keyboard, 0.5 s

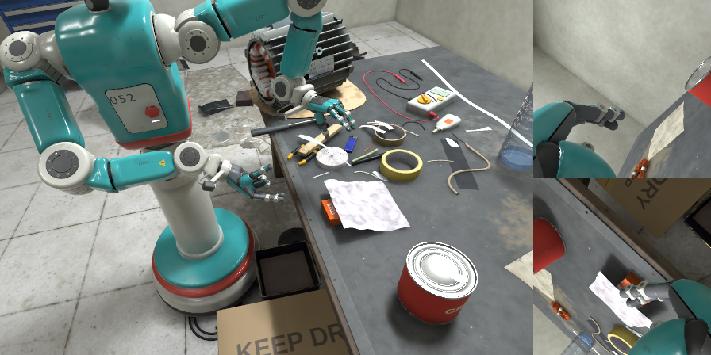R -25 403 439, 97 -21 -12, 21 98 -3, 63, tips 10 -8 81, 16 69 82, 4 70 83, -7 26 44, -14 25 40. L 115 391 572, 44 76 -48, -50 65 56, 63, tips 10 8 81, 16 -69 82, 4 -70 83, -7 -26 44, -14 -25 40. Camera 552, -6 66 75, 100 10 0

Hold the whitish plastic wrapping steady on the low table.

R> f37 i1 L> f35 s1
